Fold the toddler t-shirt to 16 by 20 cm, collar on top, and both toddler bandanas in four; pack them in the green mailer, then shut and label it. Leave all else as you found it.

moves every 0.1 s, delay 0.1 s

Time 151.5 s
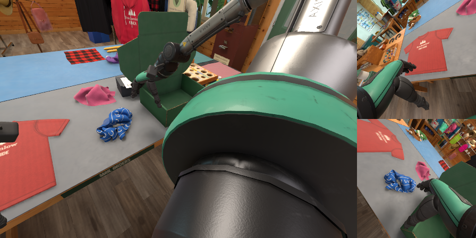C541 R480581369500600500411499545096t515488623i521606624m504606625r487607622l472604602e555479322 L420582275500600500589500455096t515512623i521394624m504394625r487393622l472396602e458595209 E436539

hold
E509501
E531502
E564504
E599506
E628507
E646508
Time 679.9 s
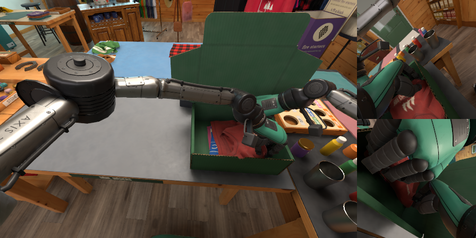C546 R572599349511590542401510504000t514540624i518552626m504543624r487547622l472549609e620553253 L569599312510600498402510520005t513465625i521446626m504444624r487449622l472449610e460531305 E506540

R486466501499500504500 L486466500500500504500e489476501
R481465501499500504500 L482464500500500504500e485473500
R478465501500500503500 L478464500501500503500e481474500
R476465501500500503500 L477464500501500503500e480477499
R478465501499500503500 L478465500500500504500e481477497
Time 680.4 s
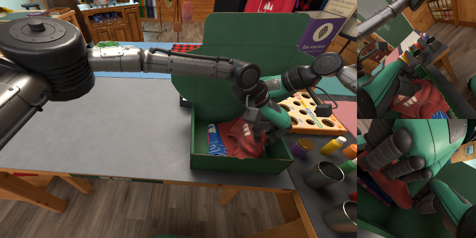C546 R562580349505591542400503504000t514540624i518552626m504543624r487547622l472549609e619550258 L559580312503600500402503520005t513465625i521446626m504444624r487449622l472449610e452519306 E506540

R485463500499500503500 L485463499500500503500
R492463498499500503500 L492464497500500503500
R498464495498500502500 L497464494
R500465493497500500500 L500464492
R502466491497500500500e501485504 L501466490e500482495
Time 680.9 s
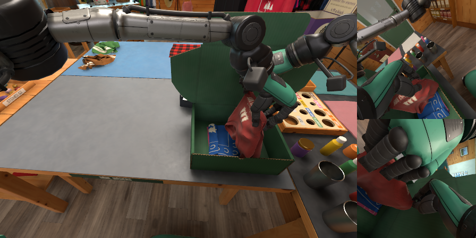C546 R558562347501592539400500504000t514540624i518552626m504543624r487547622l472549609e617546262 L554562311500600500402500519005t513465625i521446626m504445624r487449622l472449610e448510304 E506540

R502467490498500500500 L502468489e501482494
R504470489498500500500 L504470488e504483494
R505473489498500500500 L505473488
R507477490498500500500 L506476489
R507481492498500500500 L506480491
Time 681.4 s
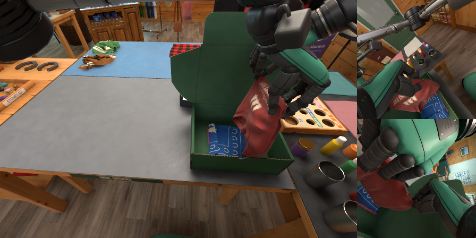C546 R560547342501593536400500504000t514540624i518552626m504543624r487547622l472549609e618540263 L556548305500600500402500519005t513465625i521446626m504445624r487449622l472449610e450502301 E506540

R504488495 L504488494
hold
hold
hold
hold
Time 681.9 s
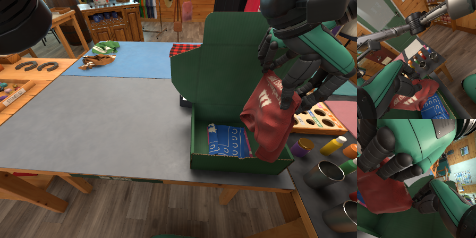C546 R561544341501594534400500504000t514540624i518552626m504543624r487547622l472549609e619538263 L557545304500600500402500520005t513465625i521446626m504445624r487449622l472449610e451501300 E506540

hold
hold
hold
hold
hold
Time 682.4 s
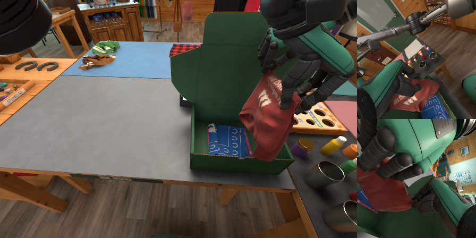C546 R561545341501594534400500504000t514540624i518552626m504543624r487547622l472549609e619538263 L557545304500600500402500520005t513465625i521446626m504445624r487449622l472449610e451501300 E506540

hold
hold
hold
hold
hold
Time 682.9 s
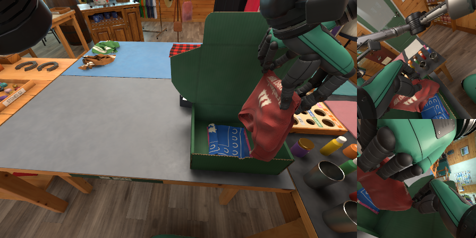C546 R561545341501594534400500504000t514540624i518552626m504543624r487547622l472549609e619538263 L557545304500600500402500520005t513465625i521446626m504445624r487449622l472449610e451501300 E506540

hold
hold
hold
hold
hold
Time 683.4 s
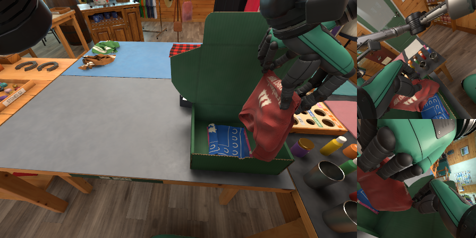C546 R561545341501594534400500504000t514540624i518552626m504543624r487547622l472549609e619538263 L557545304500600500402500520005t513465625i521446626m504445624r487449622l472449610e451501300 E506540

hold
hold
hold
hold
hold
B500503500
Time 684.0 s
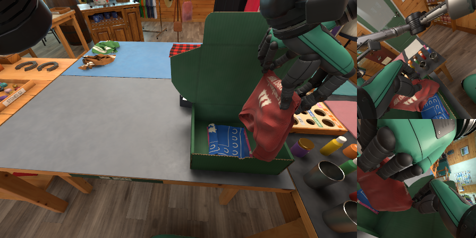C546 R561545341501594534400500504000t514540624i518552626m504543624r487547622l472549609e619538263 L557545304500600500402500520005t513465625i521446626m504445624r487449622l472449610e451501300 E506540

B501510500
B502519500
B503529500
B504538500
B505547500
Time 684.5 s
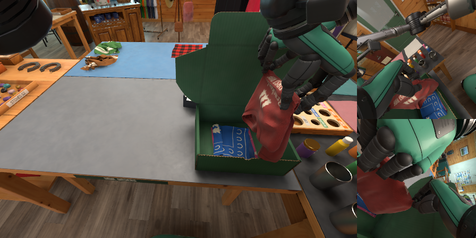C546 R561545341501594535400500504000t514540624i518552626m504543624r487547622l472549609e618538263 L557545304499600500402499520005t513465625i521446626m504445624r487449622l472449610e450501301 E506540

B506554500
B506561500
L498499500 B507566500
B507571500
B508573500
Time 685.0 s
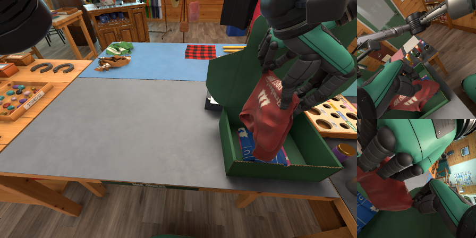C546 R561545341501594534400500504000t514540624i518552626m504543624r487547622l472549609e618538263 L557545304500600500402500520005t513465625i521446626m504445624r487449622l472449610e451501301 E506540

B508575501
B508575501
B508574500
B507571500
B507567500
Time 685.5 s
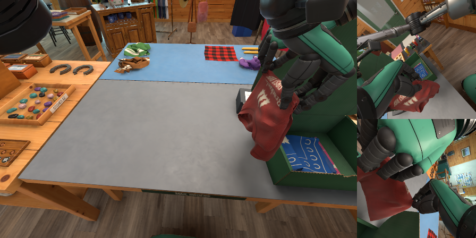C546 R561544341501594534400500504000t514540624i518552626m504543624r487547622l472549609e619538263 L557545304500600500402500520005t513465625i521446626m504445624r487449622l472449610e451501300 E506540

R502500500 B506562500
B506556500
B505549500
B505541500
B504532500
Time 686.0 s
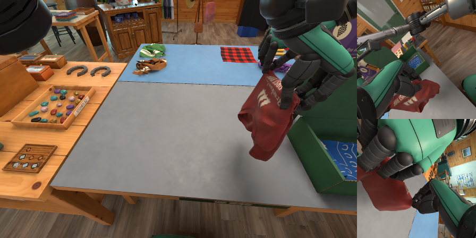C546 R561544341502594534400500504000t514540624i518552626m504543624r487547622l472549609e618538263 L557544304500600500402500520005t513465625i521446626m504445624r487449622l472449610e450501301 E506540

B502522500
B501512500
hold
hold
hold
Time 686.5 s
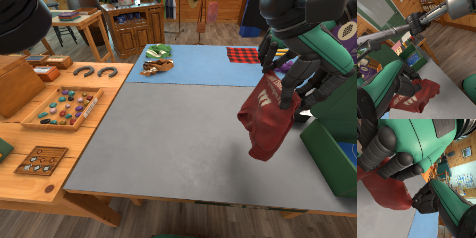C546 R561544341501594534400500504000t514540624i518552626m504543624r487547622l472549609e619538263 L557545304500600500402500520005t513465625i521446626m504445624r487449622l472449610e451501301 E506540

hold
hold
hold
hold
hold
